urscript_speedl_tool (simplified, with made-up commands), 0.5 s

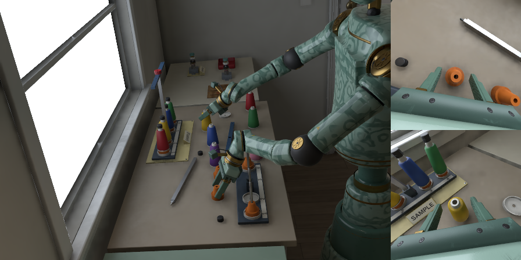R -44 856 1852, -65 64 42, 55 0 84, 67. L -20 902 1306, -51 86 -5, -8 1 100, 66. Base. Camera 936, -5 45 89, 99 11 0

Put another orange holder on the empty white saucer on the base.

right: speedl(in_tool([-0.010, 0.000, 0.008, 0.00, 0.00, 0.00]), a=5)
right: rq_move(173)
left: speedl(in_tool([-0.007, 0.000, 0.011, -0.01, 0.01, -0.01]), a=5)
left: rq_move(165)
set_base([0.000, 0.000, 0.000])
